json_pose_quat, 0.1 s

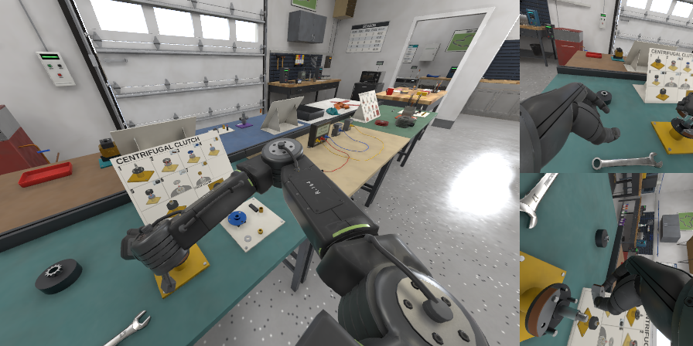R 516 -28 139, 59 -36 -72, 52 85 0, 7, tips 13 24 104, 13 51 106, 5 37 58, -8 34 52, -17 32 46. L 432 233 203, 20 -72 -67, -97 -26 -1, 18, tips 13 -18 105, 12 -61 106, 5 -37 62, -8 -33 55, -18 -33 50. Base. Camera 120 -57 545, 63 -56 -54, -66 -75 0
{"right": {"position": [0.516, -0.028, 0.139], "rotation": [0.361, 0.252, 0.892, -0.101], "gripper": 0.007, "thumb": [0.013, 0.024, 0.104], "index": [0.013, 0.051, 0.106], "middle": [0.005, 0.037, 0.058], "ring": [-0.008, 0.034, 0.052], "little": [-0.017, 0.032, 0.046]}, "left": {"position": [0.432, 0.233, 0.203], "rotation": [0.247, 0.724, -0.556, 0.326], "gripper": 0.018, "thumb": [0.013, -0.018, 0.105], "index": [0.012, -0.061, 0.106], "middle": [0.005, -0.037, 0.062], "ring": [-0.008, -0.033, 0.055], "little": [-0.018, -0.033, 0.050]}, "base": [0.000, 0.000, 0.000]}

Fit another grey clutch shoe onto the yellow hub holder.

{"right": {"position": [0.511, -0.035, 0.112], "rotation": [0.362, 0.240, 0.895, -0.097], "gripper": 0.000, "thumb": [0.014, 0.040, 0.100], "index": [0.016, 0.036, 0.099], "ring": [-0.009, 0.034, 0.052]}, "left": {"rotation": [0.246, 0.724, -0.557, 0.325], "index": [0.013, -0.061, 0.106], "little": [-0.018, -0.033, 0.049]}}
